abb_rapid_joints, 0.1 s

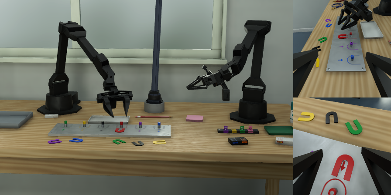R joints 58 14 116 107 -23 94, 383 -92 79, 65 35 -67, 46 -89 -2, 54. L joints 22 -12 133 82 50 60, 328 194 191, 17 -89 -42, -98 -12 -15, 66. Camera 2115 298 562, -96 -15 -23, -16 99 0
T_ROB_R: MoveAbsJ [58.2,13.6,115.8,106.8,-22.7,94.1], vmax, fine, tool0;
T_ROB_R: g_MoveTo 53.6;
T_ROB_L: MoveAbsJ [22.1,-11.9,133.3,82.1,50.3,59.6], vmax, fine, tool0;
T_ROB_L: g_MoveTo 66.0;

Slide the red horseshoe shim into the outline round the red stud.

T_ROB_R: MoveAbsJ [60.8,15.7,112.9,111.4,-30.3,97.0], vmax, fine, tool0;
